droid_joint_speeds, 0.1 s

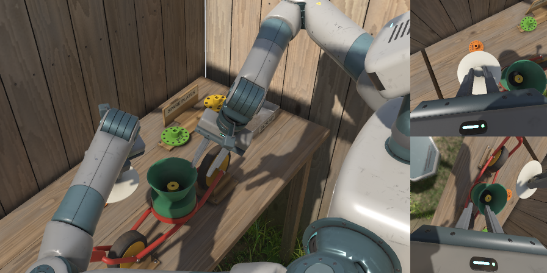R joints 99 40 -109 139 -120 75 0, 503 -138 254, 38 10 -92, 89 23 39, 36. L joints 70 21 -70 102 -126 89 49, 680 13 255, 40 -18 -90, -40 -92 0, 28. Torso joints 842. Base. Camera 44 583 1087, 40 -64 -65, -85 -53 0

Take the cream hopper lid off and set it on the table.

[0.00, 0.00, 0.00, 0.00, 0.00, 0.00, 0.00, 0.72, -0.10, 0.14, 0.01, -0.39, -0.10, -0.27, -0.19, 1.00, 0.000, 0.000, 0.000, 0.00]
